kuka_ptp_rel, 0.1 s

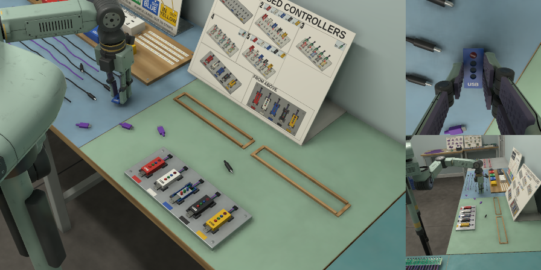R joints -62 99 91 110 82 86 -45, 692 53 32, 0 0 -100, -6 -100 0, 23. Torso joints 601. Base. Camera -309 -611 1006, 66 28 -69, 39 -92 0

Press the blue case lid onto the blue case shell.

PTP_REL {A1 -0.02, A2 1.03, A3 -1.36, A4 0.69, A5 -1.41, A6 0.76, A7 -0.85}
GRIP(13.2)
